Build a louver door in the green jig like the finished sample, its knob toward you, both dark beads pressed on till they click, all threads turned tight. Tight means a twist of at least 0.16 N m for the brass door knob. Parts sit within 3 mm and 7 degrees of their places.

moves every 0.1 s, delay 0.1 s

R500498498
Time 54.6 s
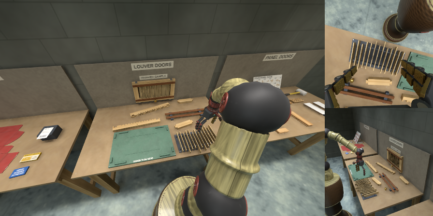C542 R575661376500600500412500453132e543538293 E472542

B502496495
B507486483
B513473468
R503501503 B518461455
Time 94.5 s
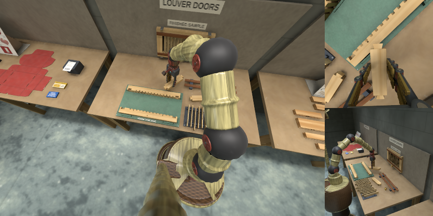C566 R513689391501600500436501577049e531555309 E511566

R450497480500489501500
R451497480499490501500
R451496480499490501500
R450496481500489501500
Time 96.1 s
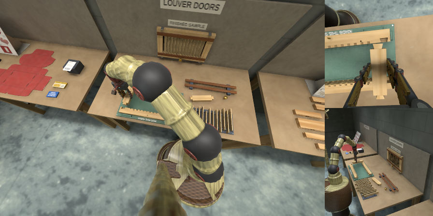C566 R426688358502600499403502522049e491563296 E511566

R492511496
R499505498
hold
hold
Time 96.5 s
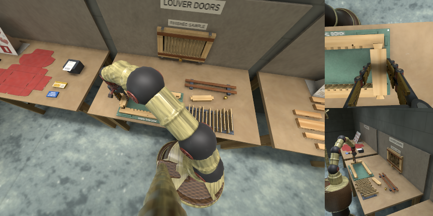C566 R421693356501600499402501518049e487567296 E511566

R501498499
hold
hold
hold
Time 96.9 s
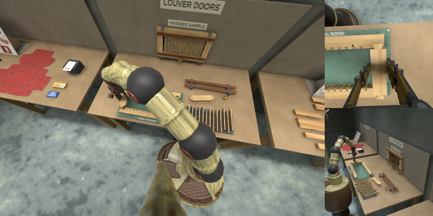C566 R420693356501600499402501518049e487567297 E511566

hold
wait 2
R502498499
R502499499
R502499499501500501500
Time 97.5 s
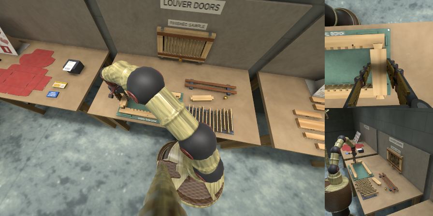C566 R421693356501600499402501518049e487567297 E511566

R502501498
R501502498
R500504499
R500505499
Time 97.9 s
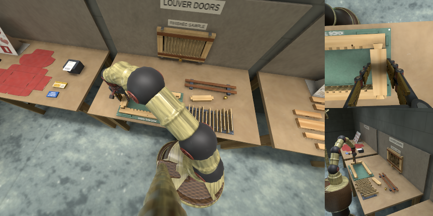C566 R421695356500600500402500518049e487567297 E511566

R501506499
R501505499
R501505499
R501506499
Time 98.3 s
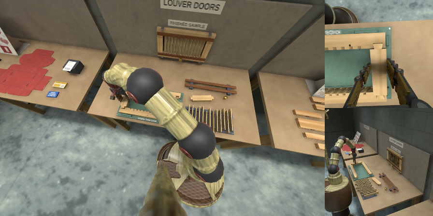C566 R421698356500600500402500518049e486569298 E511566

R501507498
R501506498
R501502499
hold
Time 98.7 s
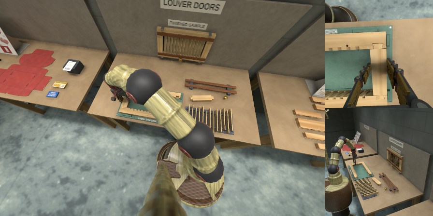C566 R421702356500600500402500518049e485570298 E511566

hold
R501499499500500500510
R501499498500500500508
hold
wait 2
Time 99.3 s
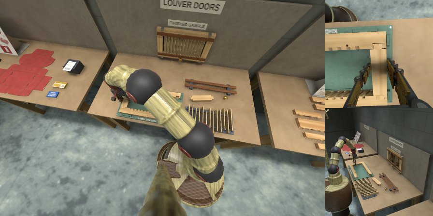C566 R421702356500600500402500518051e485571298 E511566

R501498499
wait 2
R501495499
R501491499
R501482499
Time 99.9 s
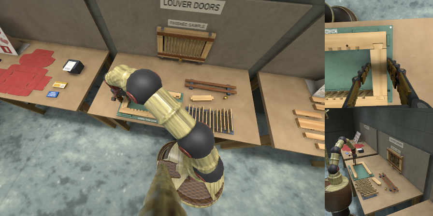C566 R421702356500600500402500518057e485571298 E511566

R501473499
R501463499
R501460498
R501464499
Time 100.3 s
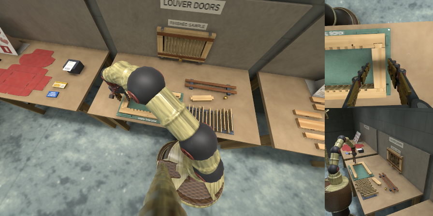C566 R421691356500600500402500518057e488565296 E511566

R501473499
R500483499
R500491499
R501496499
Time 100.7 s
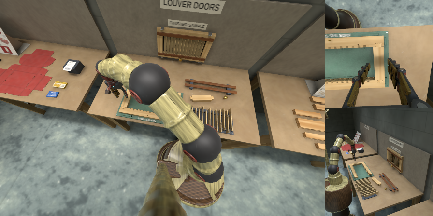C566 R421680356500600500402500518057e490560294 E511566

hold
hold
R501498498
hold
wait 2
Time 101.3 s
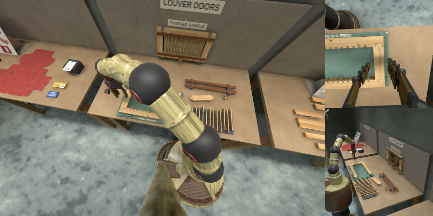C566 R421679356500600500402500518057e491560293 E511566

R501498498
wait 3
B496500500
B483500500
B468500500
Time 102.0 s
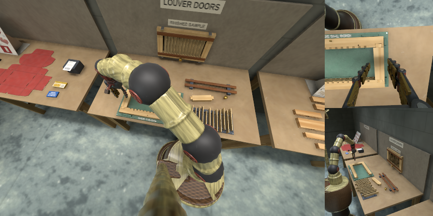C566 R421679355500600499402500518057e490560293 E511566

B461500500
B464500500
R501499501 B476500500
hold
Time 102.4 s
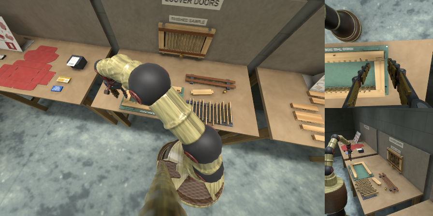C566 R421678357500600501402500518057e491560297 E511566

hold
hold
hold
hold
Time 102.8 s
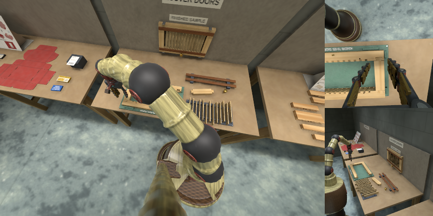C566 R421680356500600499402500518057e490561293 E511566

hold
hold
hold
hold
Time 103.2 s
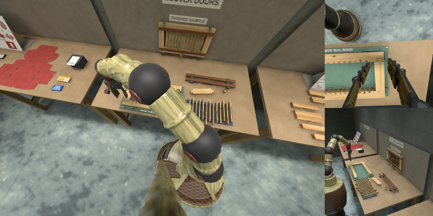C566 R421679356500600500402500518057e490560294 E511566

hold
R504498497500500500460
R509498497500500500460
R520499497500500500460
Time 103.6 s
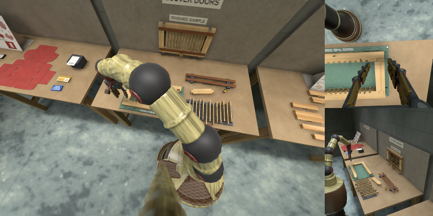C566 R422679356500600499402500518057e491560293 E511566

R531499497
R542499495500500500463
R549499494
R552500493
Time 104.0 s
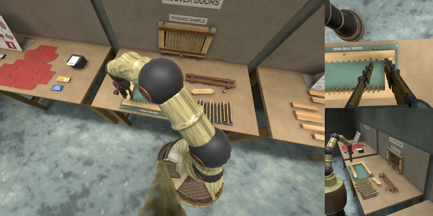C566 R436680355500600500402500518032e498555291 E511566

R552501494
R552501494
R552501494
R552500494
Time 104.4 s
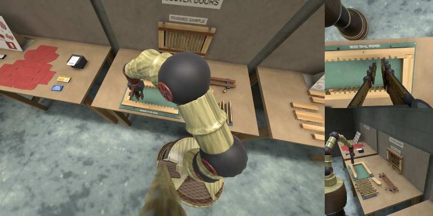C566 R458681353499600500402500518015e510548288 E511566

R553500493
R553500494501500499500
R553501494
R552501494
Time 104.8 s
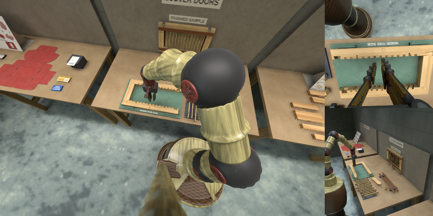C566 R481682350499600500402499518015e521543284 E511566

R552501494
R553501494
R553500494
R553500494
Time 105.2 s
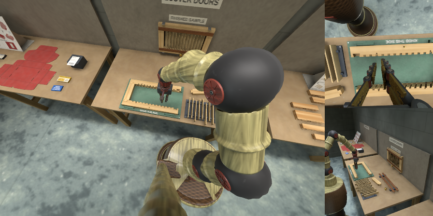C566 R503683348499600500402499518015e531540280 E511566

R553500494
R553501494
R553501494
R553501495
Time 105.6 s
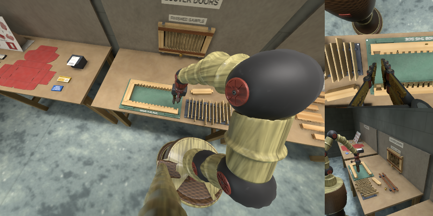C566 R526684346499600500402499518015e539538276 E511566

R552501495
R548505495
R542510495
R527516497
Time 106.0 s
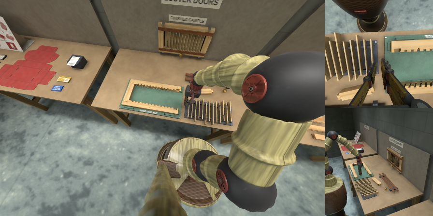C566 R547686344499600500402499518015e546537275 E511566

R513519499
R504514500
R501507499
R501502498
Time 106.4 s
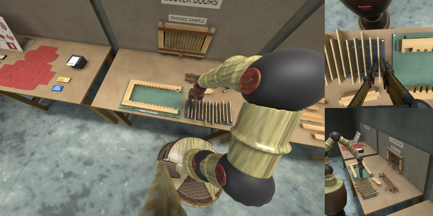C566 R552693344500600500402500518015e549540280 E511566

hold
hold
hold
hold
hold
